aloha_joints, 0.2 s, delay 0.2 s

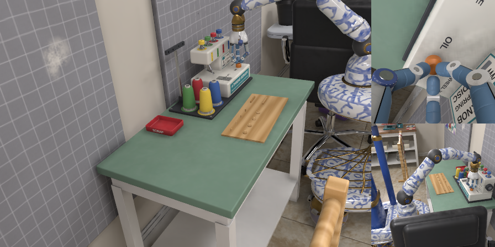R joints -20 38 -10 71 6 71 9, 600 137 862, 1 0 -100, 100 2 1, 9, tips 0 -13 146, 11 6 147, -11 7 147. Torso joints 381. Base. Camera -96 1639 1470, 50 -71 -50, -85 -53 -10
[-0.345, 0.672, -0.166, 1.233, 0.112, 1.238, 0.163, 0.07, 0.000, -0.013, 0.146, 0.011, 0.006, 0.147, -0.011, 0.007, 0.147, 0.381, 0.000, 0.000, 0.000]

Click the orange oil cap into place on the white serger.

[-0.345, 0.675, -0.165, 1.240, 0.113, 1.227, 0.162, 0.00, 0.000, -0.006, 0.146, 0.005, 0.002, 0.147, -0.005, 0.003, 0.147, 0.381, 0.000, 0.000, 0.000]
